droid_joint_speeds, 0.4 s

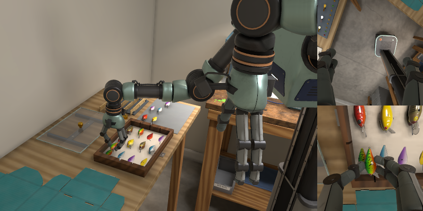R joints 24 4 64 3 -89 -155, 544 -268 48, 0 0 -100, -90 44 0, 16, tips 0 -17 145, 12 15 146, -12 17 147. L joints 12 117 140 -63 78 -46, 314 326 461, 0 0 -100, 0 -100 0, 126, tips 0 75 145, 12 -74 147, -12 -74 147. Torso joints 934. Base. Camera 504 750 763, -11 -88 -46, -99 9 7

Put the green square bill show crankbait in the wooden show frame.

[0.05, -0.02, -0.25, -0.02, 0.20, 0.00, 0.99, 0.000, 0.000, 0.000, 0.000, 0.000, 0.000, 0.000, 0.000, 0.000, 0.00, 0.02, 0.00, 0.01, -0.01, 0.00, 0.00, 0.000, 0.000, 0.000, 0.000, 0.000, 0.000, 0.000, 0.000, 0.000, 0.000, 0.000, 0.000, 0.000]
